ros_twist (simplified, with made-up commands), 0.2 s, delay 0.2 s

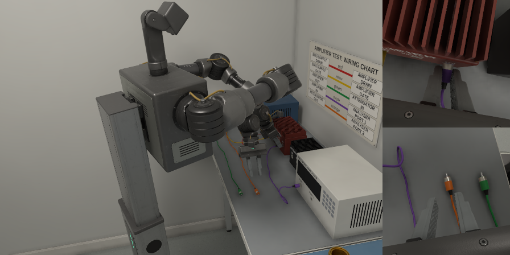R 364 -106 75, -19 -43 -88, -93 38 1, 26. L 622 34 55, 44 -17 -88, -37 -93 0, 14. Base. Camera -293 -930 836, 38 81 -45, 88 -47 -11

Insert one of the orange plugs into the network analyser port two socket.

right_twist: {linear: {x: -0.013, y: -0.018, z: -0.039}, angular: {x: 0.00, y: 0.00, z: 0.00}}
right_gripper: {position: 0.026}
left_twist: {linear: {x: 0.000, y: 0.000, z: 0.000}, angular: {x: 0.00, y: 0.00, z: 0.00}}
left_gripper: {position: 0.000}
cmd_vel: {linear: {x: 0.000, y: 0.000}, angular: {z: 0.00}}
